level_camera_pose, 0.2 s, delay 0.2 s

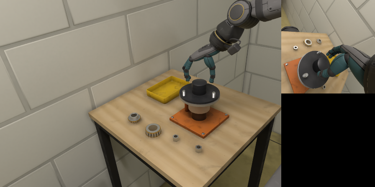R 145 344 630, 0 100 0, -90 0 43, 58, tips 13 4 105, 20 75 105, 5 75 105. Base. Camera 504, -6 51 86, 99 12 0
R536586407500600500410500543058t500500500i500500500m500500500 B500500500

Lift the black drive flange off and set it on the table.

R536592408500600500410500543046t500507500i500493500m500493500
